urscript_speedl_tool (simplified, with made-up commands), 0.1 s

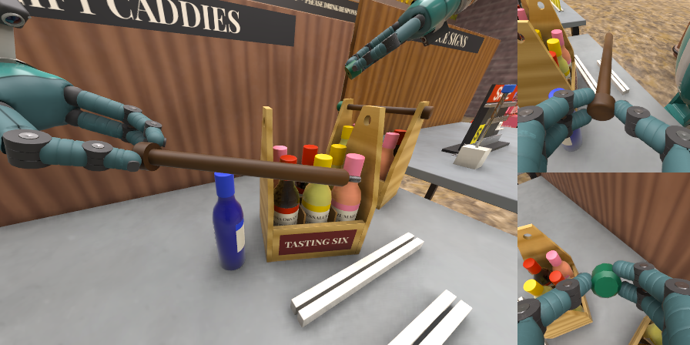R 200 -44 407, -77 62 18, 22 0 97, 20, tips 0 -19 145, 12 16 146, -12 20 146. L -118 54 159, 90 43 -7, -7 0 -100, 18, tips 0 17 145, 12 -17 146, -12 -19 147. Base. Head -11 26. Camera 292, 0 43 90, 100 0 0

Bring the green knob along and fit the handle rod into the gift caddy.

right: speedl(in_tool([0.000, 0.000, 0.000, 0.00, 0.00, 0.00]), a=5)
right: rq_move(245)
right: set_thumb([0.000, 0.000, 0.000])
right: set_index([0.000, 0.016, 0.013])
right: set_middle([0.000, 0.000, 0.000])
left: speedl(in_tool([0.000, 0.000, 0.000, 0.00, 0.00, 0.00]), a=5)
left: rq_move(248)
left: set_thumb([0.000, 0.000, 0.000])
left: set_index([0.000, 0.000, 0.000])
left: set_middle([0.000, 0.000, 0.000])
set_base([0.010, -0.016, -0.03])
set_head([0.00, 0.00])
